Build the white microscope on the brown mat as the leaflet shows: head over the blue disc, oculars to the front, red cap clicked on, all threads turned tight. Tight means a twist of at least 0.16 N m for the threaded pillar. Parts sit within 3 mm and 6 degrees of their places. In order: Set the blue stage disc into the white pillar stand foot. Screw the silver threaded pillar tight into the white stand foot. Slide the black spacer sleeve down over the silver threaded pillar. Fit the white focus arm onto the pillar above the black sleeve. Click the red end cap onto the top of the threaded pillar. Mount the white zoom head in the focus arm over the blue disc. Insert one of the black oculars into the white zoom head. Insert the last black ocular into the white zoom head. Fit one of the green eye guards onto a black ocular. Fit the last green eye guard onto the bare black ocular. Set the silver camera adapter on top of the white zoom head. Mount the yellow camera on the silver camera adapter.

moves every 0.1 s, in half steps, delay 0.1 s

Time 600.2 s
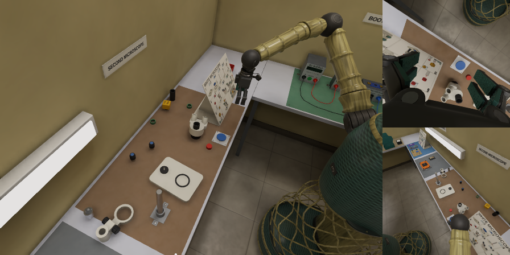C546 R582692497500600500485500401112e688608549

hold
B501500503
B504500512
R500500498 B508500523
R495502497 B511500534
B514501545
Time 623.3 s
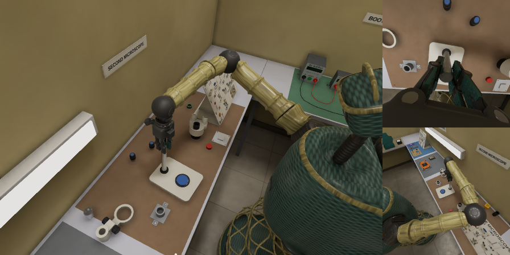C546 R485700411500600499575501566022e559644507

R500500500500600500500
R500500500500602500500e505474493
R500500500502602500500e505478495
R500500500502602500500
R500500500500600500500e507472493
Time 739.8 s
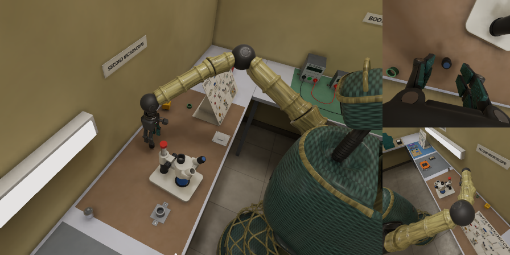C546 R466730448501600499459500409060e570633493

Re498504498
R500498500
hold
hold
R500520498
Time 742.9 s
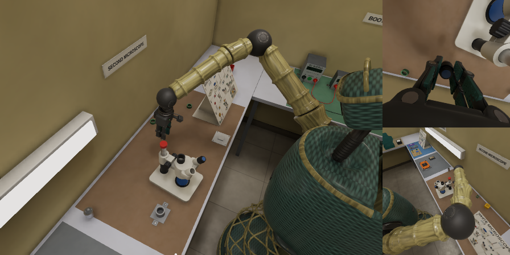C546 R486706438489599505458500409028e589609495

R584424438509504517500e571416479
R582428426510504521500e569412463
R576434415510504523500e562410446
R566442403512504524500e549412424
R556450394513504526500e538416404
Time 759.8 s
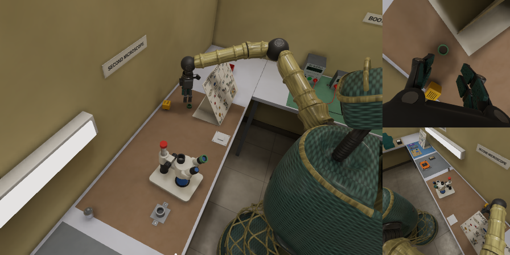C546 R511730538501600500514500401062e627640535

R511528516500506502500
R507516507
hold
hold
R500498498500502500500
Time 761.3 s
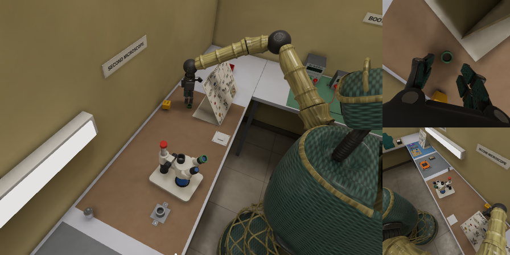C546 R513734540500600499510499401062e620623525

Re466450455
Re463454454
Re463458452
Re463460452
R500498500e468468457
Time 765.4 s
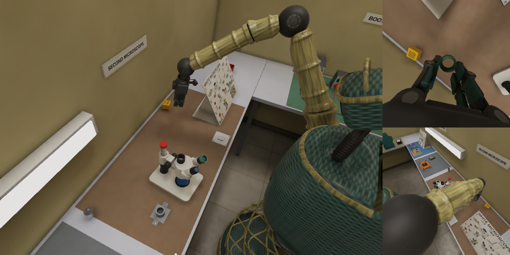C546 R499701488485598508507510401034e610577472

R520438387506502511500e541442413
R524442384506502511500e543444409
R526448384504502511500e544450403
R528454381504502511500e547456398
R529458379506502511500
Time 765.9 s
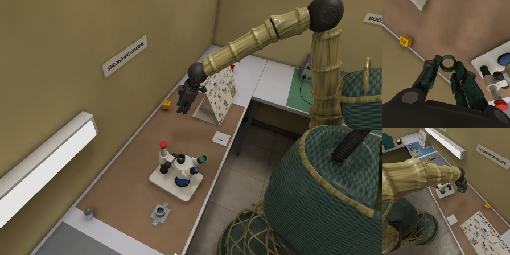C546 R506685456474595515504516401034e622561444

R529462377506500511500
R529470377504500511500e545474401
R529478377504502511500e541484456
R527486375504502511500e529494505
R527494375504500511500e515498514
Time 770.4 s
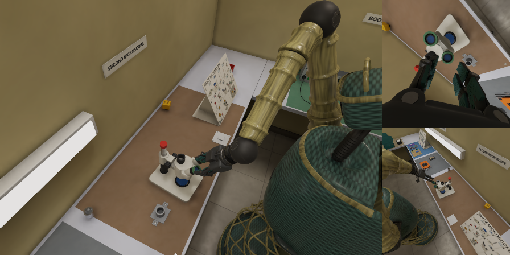C546 R526685376453584529495530405045e609566439

B500500507
B500500519
B500500532
B500500544
R500500498 B500500555
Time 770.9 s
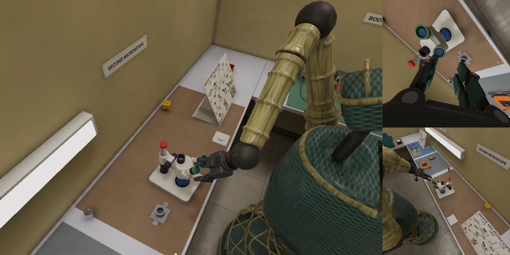C546 R525685365451584524504530405045e602566435

R500500498 B500500563
R499500496 B500500569
B500500572
B500500573
B500500572
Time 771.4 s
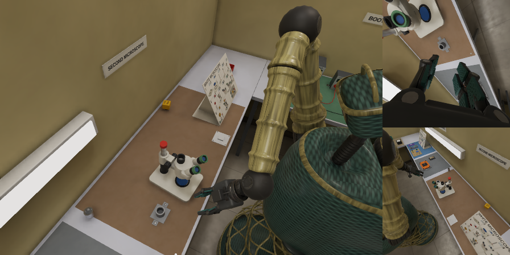C546 R529685332446584511528530409045e584566419

B500500568
B500500561
B500500552
R500500502 B500500542
B500500530
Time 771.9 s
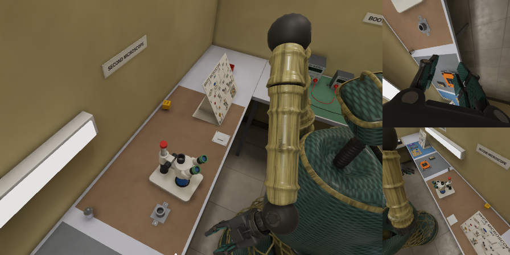C546 R538685306445584499548530417045e573566404

B500500516
R499498504
hold
hold
hold
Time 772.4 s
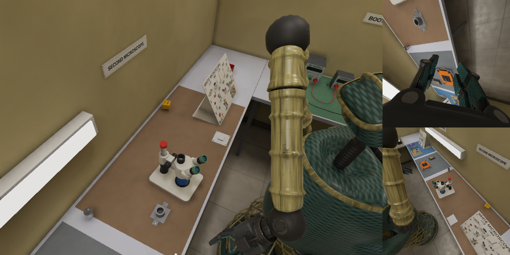C546 R539685303445584497550530419045e572566402

hold
R479506510
R455514520
R428524531499502496500e458520528
R409532538e442530537
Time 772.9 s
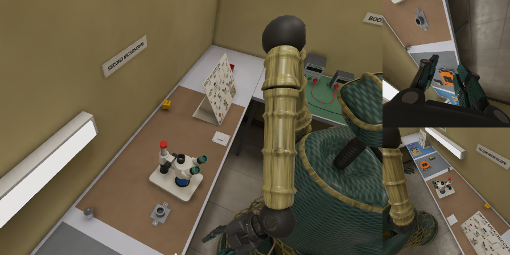C546 R530688307446584497550529418045e567568406

R396538545499504494500e436534540
R389540548497504494500e437538544
R387540549497504492500e435542546
R387540549496506491519e435548548
R387538551496510489500e432556553
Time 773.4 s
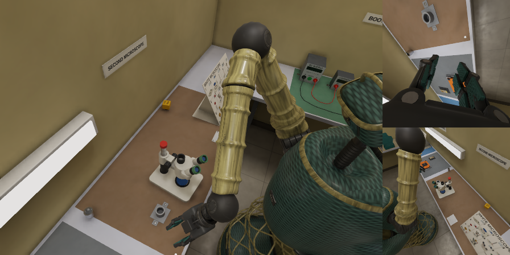C546 R503698319452588497549524416045e552577415

R389538550495512485500e431566557
R389540548492514479500e429574559
R387542549490516475500e429582559
R387542549490514479500e436580552
R389542548494510487500e447576542
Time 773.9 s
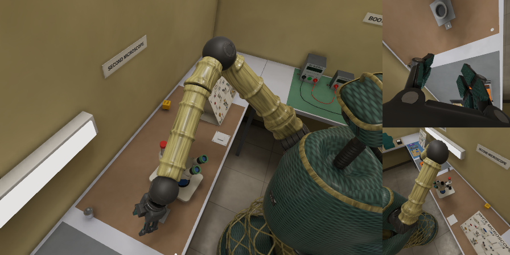C546 R468710333471596495540508409064e529601434

R391540548495506493500e455570530
R389540548495504495500e460568525
R389540548497504496500e460568517
R389538548497504496500e464568513
R396534545e467562506
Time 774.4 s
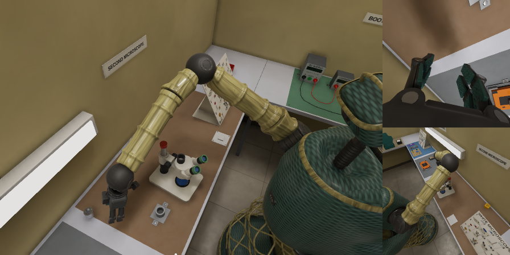C546 R437722347478597493536501407064e517621441

R408532541498502500500e472556501
R424526532e477546496
R439520523500502502500e481540493
R458512514
R475508508500500502500
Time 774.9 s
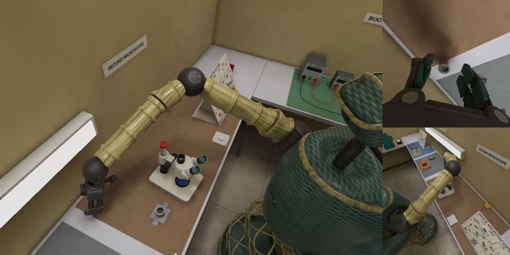C546 R417729356479598492535500406064e511634440

R489502504
hold
R500498498500500500500
hold
R501502496
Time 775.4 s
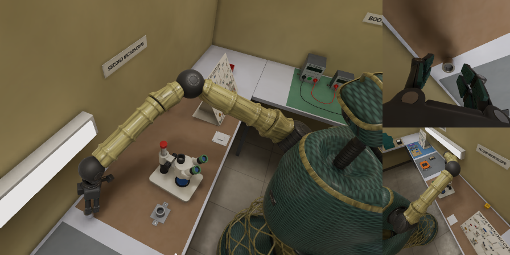C546 R415730357479597492535500406064e510635440

R500510486
R496522478
R493532481
R490538490
R489538494
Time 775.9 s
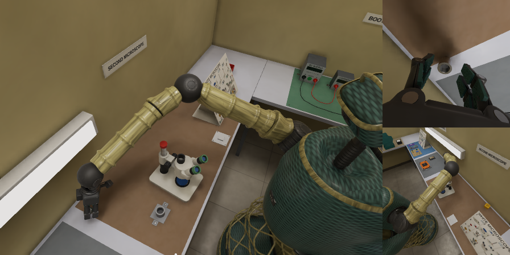C546 R414737353479598492535500406064e508639435

R487534494e490528492
R491530495
R493522497
hold
R500502500
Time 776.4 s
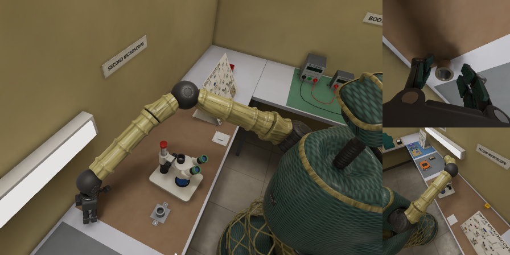C546 R412744352479598492535500406064e506644433

hold
hold
R500500500500500500460
R500498500500500500460
R500498500500500500460
R500500500500500500476
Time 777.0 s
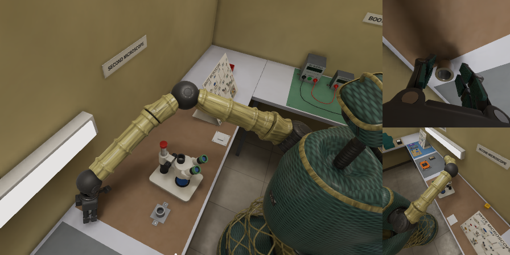C546 R411744352479597492535500406036e506644433

hold
hold
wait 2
R511486502
R524468508
R546450518e523452541
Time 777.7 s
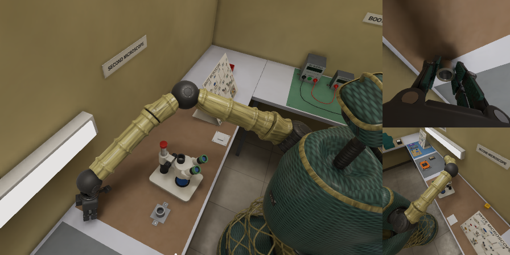C546 R413742352479597492535500406036e507641435

R566438527e534438557
R584430536e546424565
R595424542500502500500e555420571
R597422546e562424574
R598422548e564432574
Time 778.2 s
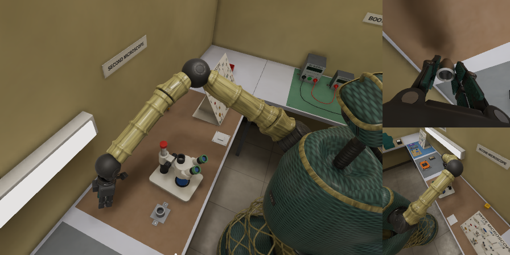C546 R434724362477597492534500406036e521620453

R596424550502502498500e568440573
R594424550e572444573
R595422552500504498500e578450572
R595420552500504498500e582454573
R594420550502504498500e583460568
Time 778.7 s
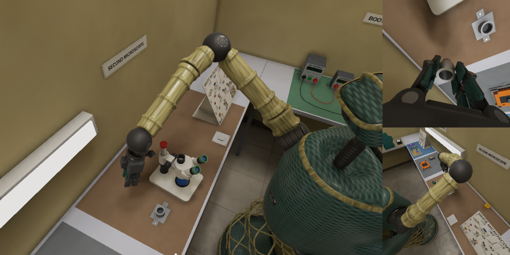C546 R457705374476597493532501405036e537607470

R596422548502504498500e585464566
R604434547502504500500e587472568
R610448546500504500500e587480568
R608470546500504498500e581492565
R599490543e572502560
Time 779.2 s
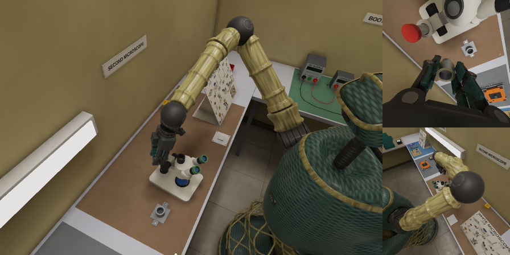C546 R488686390475597494528501404036e566598493

R582502538502502498500e558510551
R564506531e544514543
R545508523
R527508514
R513504506
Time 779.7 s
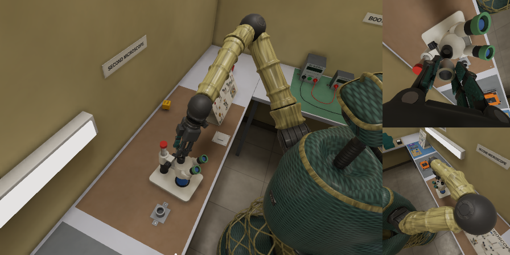C546 R506687399476597495527502404036e577601504

hold
hold
hold
R496514503498500500500
R495526505496500499500
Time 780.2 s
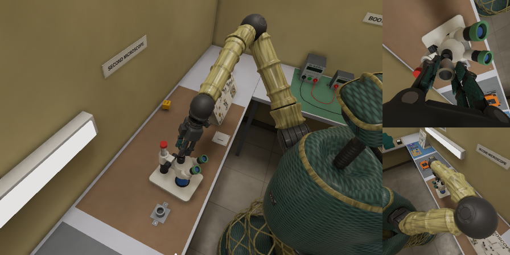C546 R507688399476597494527501404036e577602505

R497524505
R498518500
R502514498
R502516498
R500518500e491510504
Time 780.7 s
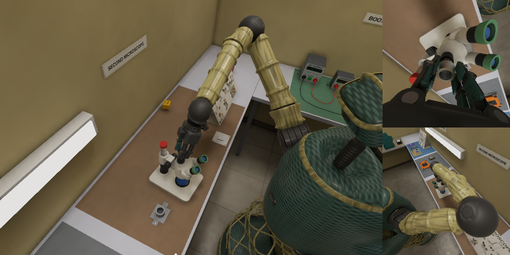C546 R507694400477597493527500404036e576603505

R500520500
R500518500
R500510498
R500504498
hold
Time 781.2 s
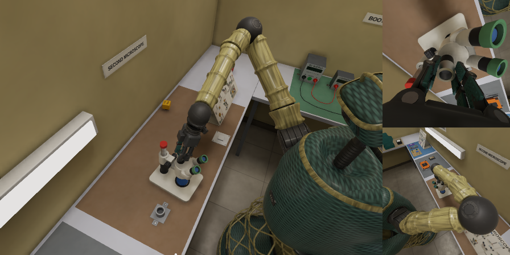C546 R506698400477597493527500404036e574605505

hold
R500500500
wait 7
R500500500500500500514
hold
hold
hold
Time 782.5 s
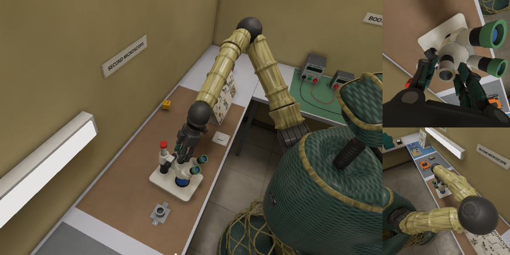C546 R506698400477597493527499404050e574605505

R502494498
R506478499
R511460502
R511450506
R509446515e530504521
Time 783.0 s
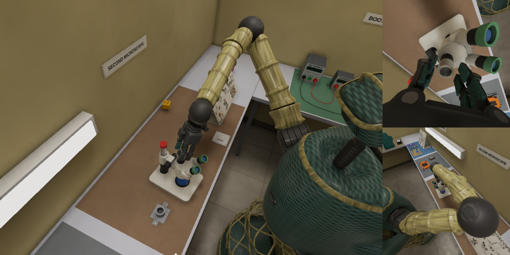C546 R508692401477597493527499404050e578603507

R503446538e539520536
R495452564500504500500e536550556
R491462585500508500500e535574569
R483474599500510498500e540572564
R480492607502512498500e545568557
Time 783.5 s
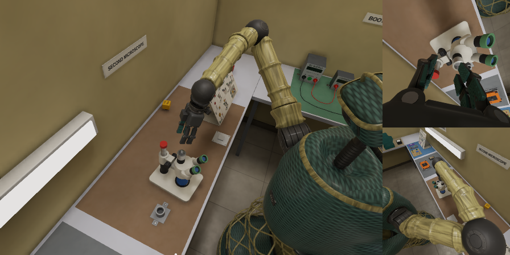C546 R507679417476597493523499403050e589618522

R480508613502516500526e538582556
R478530614502520500500e525610561
R476550614502524498500e521610551
R476558614504522497500e530594541
R479552611504520499500
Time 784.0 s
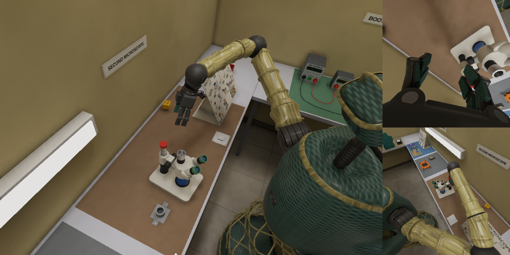C546 R501686448477597497506498400076e598645537

R481548611502518502500
R481548613502514500500
R480546615502510500500
R482542615504510499500
R484542615504510499500
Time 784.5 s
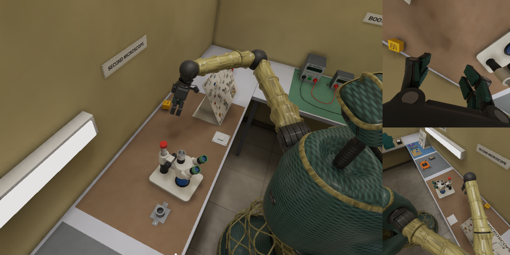C546 R496697477477597500494498400076e607662543

R484542617502508502500
R486544618502506502500
R488542616502506500500
R488538606502506500500
R489536595
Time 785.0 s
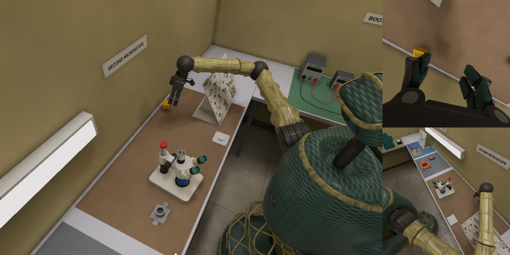C546 R492708509478597501487498401076e615681545

R492530579504504499500
R494524560
R495518540e509506503
R496512523502502502500e508504501
R499504506
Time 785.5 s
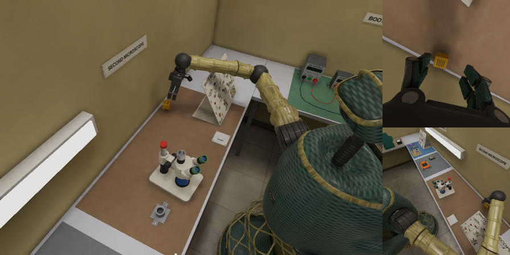C546 R489717530478598502485499401076e618686546

hold
R501496492
R501496492502500500500
hold
hold
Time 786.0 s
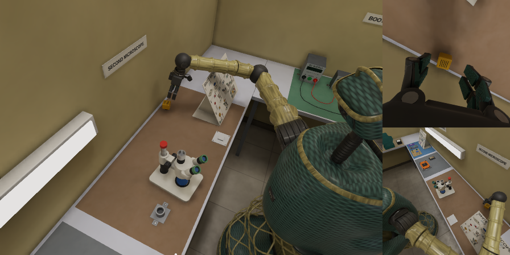C546 R489718532478597503484500401076e618685546

R500500498
hold
hold
Re507500503
hold
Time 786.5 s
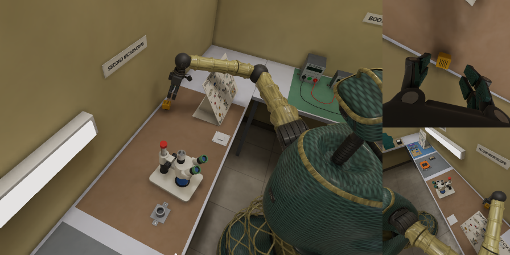C546 R489717531478597504484500401076e618684546

hold
hold
hold
hold
hold
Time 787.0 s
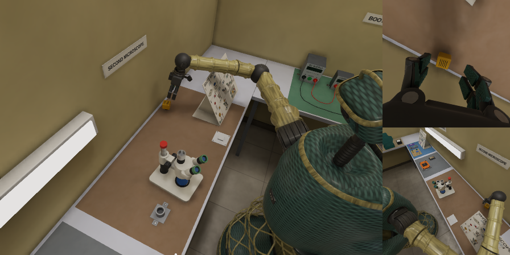C546 R489717531478597503484500401076e618685546

hold
hold
hold
hold
hold
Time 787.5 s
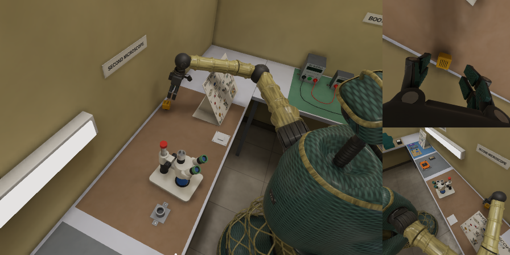C546 R489718532478597503484500401076e619685546

hold
hold
hold
hold
hold
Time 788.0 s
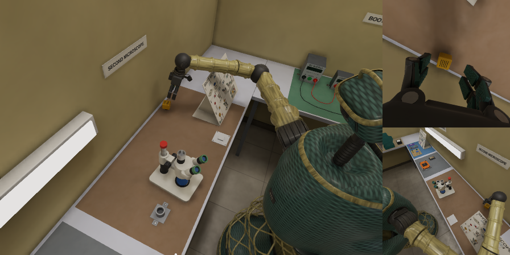C546 R489718532478597503484500401076e618685546

R501498496
hold
hold
hold
hold
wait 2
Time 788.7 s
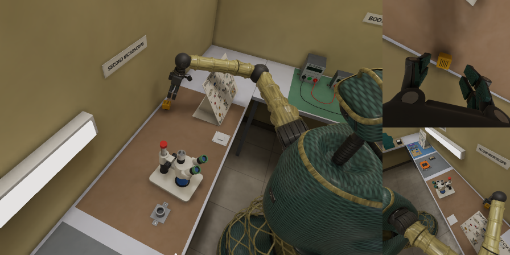C546 R489717531478597503484500401076e618684546

hold
hold
hold
R500500500
hold
